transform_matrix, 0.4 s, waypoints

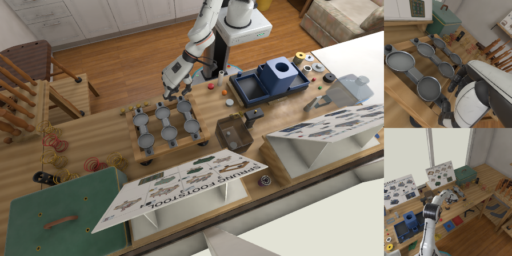R 496 -525 115, -1 1 -100, 20 -98 -1, 13, tips 24 42 154, 24 92 156, 8 61 105, -14 57 94, -30 56 83. Base. Camera 1019 -625 798, -44 13 -89, 33 94 -2
matrix: 0.981 0.196 -0.009 0.496 0.196 -0.981 0.006 -0.525 -0.008 -0.008 -1.000 0.115; gripper: 0.013; thumb: 0.024 0.042 0.154; index: 0.024 0.092 0.156; middle: 0.008 0.061 0.105; ring: -0.014 0.057 0.094; little: -0.030 0.056 0.083
base: 0.000 0.000 0.000

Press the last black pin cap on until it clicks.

matrix: 0.981 0.196 -0.010 0.500 0.196 -0.981 0.008 -0.542 -0.008 -0.010 -1.000 0.114; index: 0.024 0.091 0.156; middle: 0.008 0.062 0.105; little: -0.030 0.055 0.085
